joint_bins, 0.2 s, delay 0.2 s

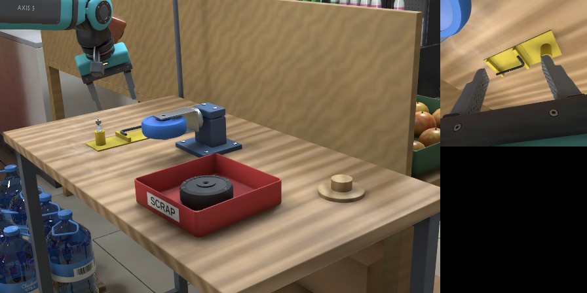R joints -48 -16 115 4 60 -47, 396 389 132, 19 30 -93, -98 -3 -21, 70. Camera 330 -959 481, 21 92 -34, 97 -23 -4

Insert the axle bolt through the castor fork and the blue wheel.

120 137 119 125 146 92 53
